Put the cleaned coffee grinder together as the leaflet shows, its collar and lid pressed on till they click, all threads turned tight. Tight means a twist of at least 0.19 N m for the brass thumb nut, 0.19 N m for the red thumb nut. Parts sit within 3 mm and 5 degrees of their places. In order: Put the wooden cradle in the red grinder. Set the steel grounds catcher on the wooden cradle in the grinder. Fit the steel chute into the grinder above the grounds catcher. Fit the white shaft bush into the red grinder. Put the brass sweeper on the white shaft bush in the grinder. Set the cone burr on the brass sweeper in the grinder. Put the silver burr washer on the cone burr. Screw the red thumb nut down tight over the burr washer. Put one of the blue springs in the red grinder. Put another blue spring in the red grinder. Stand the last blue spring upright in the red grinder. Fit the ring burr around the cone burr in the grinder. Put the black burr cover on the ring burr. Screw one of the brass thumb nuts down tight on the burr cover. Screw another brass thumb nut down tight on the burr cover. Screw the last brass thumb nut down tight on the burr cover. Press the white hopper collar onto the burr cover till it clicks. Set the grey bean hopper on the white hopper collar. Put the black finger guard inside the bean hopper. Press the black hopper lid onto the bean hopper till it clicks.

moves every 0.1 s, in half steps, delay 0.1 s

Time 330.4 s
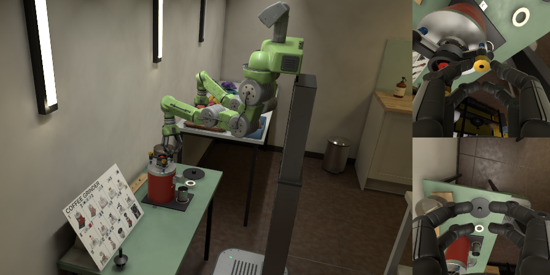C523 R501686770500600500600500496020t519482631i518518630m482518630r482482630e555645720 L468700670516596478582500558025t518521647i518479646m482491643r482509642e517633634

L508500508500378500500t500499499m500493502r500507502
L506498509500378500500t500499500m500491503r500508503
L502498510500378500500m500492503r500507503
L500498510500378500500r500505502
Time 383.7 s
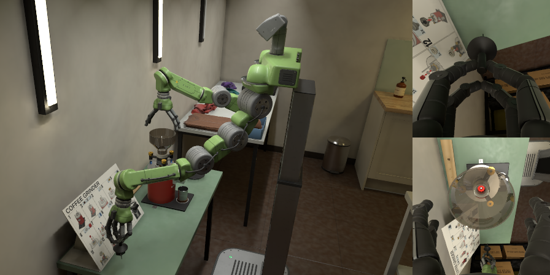C523 R454661662500600500597500475126t518419643i518581643m482581643r482419643e525622681 L426730527486597480582500443009t518513646i518488646m482494643r482506643e504660573

B497493500
B493480500
B488466500
B485454500
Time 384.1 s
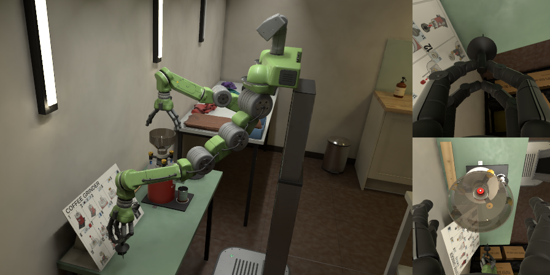C523 R456661665501600501597500475126t518419643i518581643m482581643r482419643e528622684 L428732530487597481582500443009t518513646i518488646m482494643r482506643e506660576

B482446500
R509498510 B480441500
Li500515493 B480441500
B482446500
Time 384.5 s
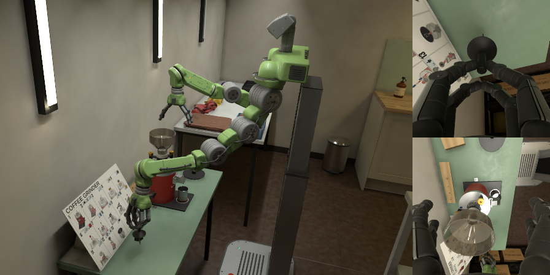C523 R471661688500600500597500475126t518419643i518581643m482581643r482419643e540622703 L443729553486597480582500443009t518513646i518488646m482494643r482506643e519660595

L499504494 B485455501
B489467501
B494481500
R499500494500502500500
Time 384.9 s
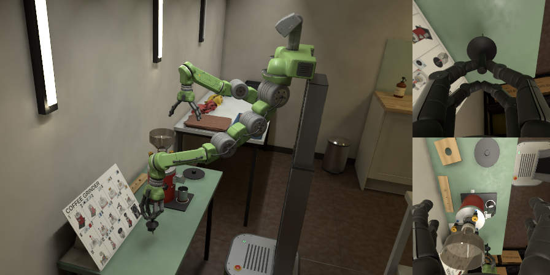C523 R481661702500600500597500476126t518419643i518581643m482581643r482419643e550622719 L453729568486597480582500443009t518513646i518488645m482494643r482506643e529660612

R498500492
hold
hold
hold
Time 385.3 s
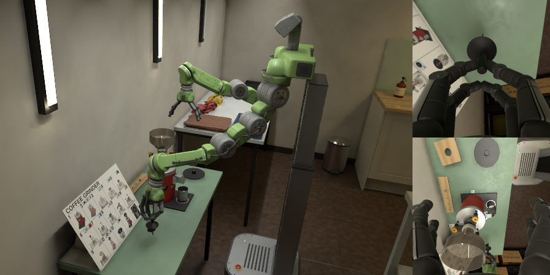C523 R480661701500600500597500475126t518419643i518581643m482581643r482419643e551623721 L452731567487597481582500443009t518513646i518488645m482494643r482506643e530660613

hold
hold
hold
hold
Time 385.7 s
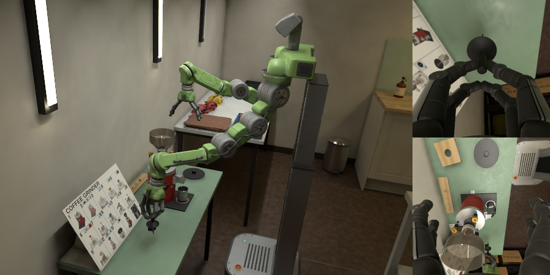C523 R481661703500600500597500475126t518419643i518581643m482581643r482419643e552623721 L453730568486597480582500443009t518513646i518488645m482494643r482506643e531660614

hold
L501470522500508500500
L500436547500516500500
L501408567498522500500
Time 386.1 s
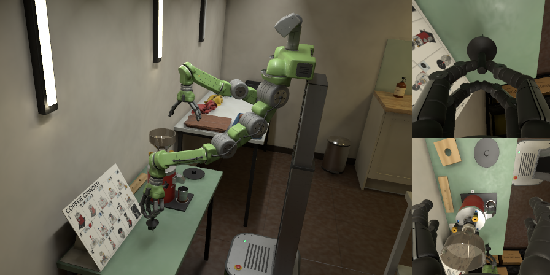C523 R480661701500600500597500475126t518419643i518581643m482581643r482419643e552623721 L452727570486597481580500440009t518513646i518488645m482494643r482506643e531660614

L499396578500524500500
L496390583500528500500
L496390581500528500500
L496392583502528498500
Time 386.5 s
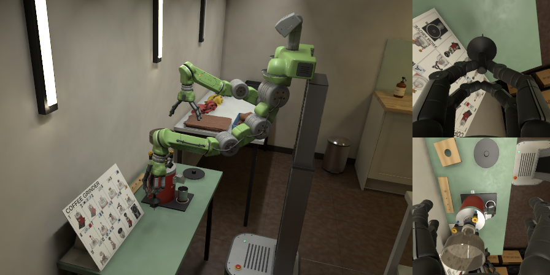C523 R480661702500600500597500475126t518419643i518581643m482581643r482419643e552623721 L451706586481597483568500427009t518513646i518488645m482494643r482506643e534661621

L496392583502528498500
L496390583502530500500
L497388585502528500500
L499388584502528498500
